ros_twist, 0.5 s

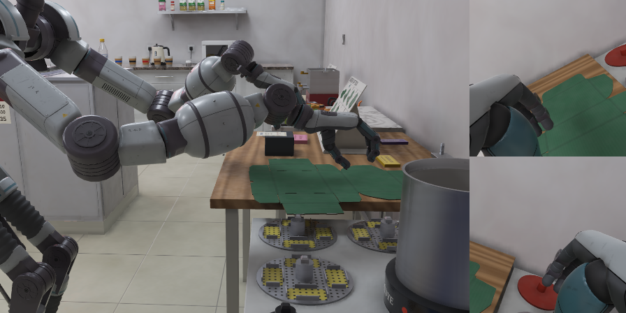R 1051 -228 192, 47 11 -88, 88 -18 45, 44, tips 21 26 153, 30 90 155, 6 90 155. L 889 53 234, 18 -3 -98, -98 -10 -17, 43, tips 22 -26 153, 30 -90 155, 6 -90 155. Base. Camera 798 -1400 492, -5 97 -25, 100 5 -1

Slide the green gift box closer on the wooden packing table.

right_twist: {linear: {x: 0.000, y: 0.000, z: 0.000}, angular: {x: 0.00, y: 0.00, z: 0.00}}
right_gripper: {position: 0.044}
right_thumb: {thumb_x: 0.000, thumb_y: 0.000, thumb_z: 0.000}
right_index: {index_x: 0.000, index_y: 0.000, index_z: 0.000}
right_middle: {middle_x: 0.000, middle_y: 0.000, middle_z: 0.000}
left_twist: {linear: {x: 0.094, y: 0.225, z: -0.019}, angular: {x: -0.09, y: -0.37, z: 0.21}}
left_gripper: {position: 0.043}
left_thumb: {thumb_x: 0.000, thumb_y: 0.000, thumb_z: 0.000}
left_index: {index_x: 0.000, index_y: 0.000, index_z: 0.000}
left_middle: {middle_x: 0.000, middle_y: 0.000, middle_z: 0.000}
cmd_vel: {linear: {x: 0.000, y: 0.000}, angular: {z: 0.000}}
